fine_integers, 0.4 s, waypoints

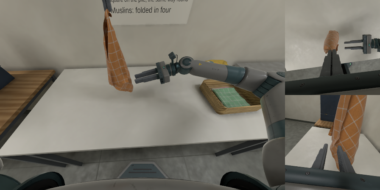R 558 28 226, -5 96 -28, 100 5 0, 31. L 616 127 517, 0 0 -100, 5 -100 0, 1. Base. Head 0 49. Camera 134 -1 575, 66 0 -75, 0 -100 0
55812,2835,22585,-13711,-14446,-10255,3092,61557,12749,51663,31366,823,26,133,0,0,0,-7,8503

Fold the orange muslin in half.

55794,2908,22580,-13712,-14447,-10255,3092,61459,12711,51707,31406,820,46,0,3,49,1,-7,8476
